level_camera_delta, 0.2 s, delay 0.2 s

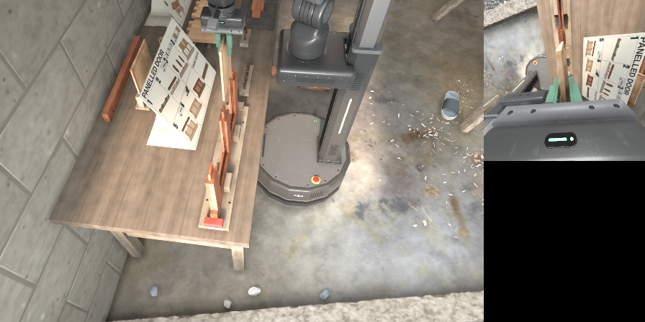R -60 658 814, -1 100 -1, -99 0 13, 16. Base. Camera 1849, -1 83 55, 100 2 0

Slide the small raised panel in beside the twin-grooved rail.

R502534501500501500484 B500500500
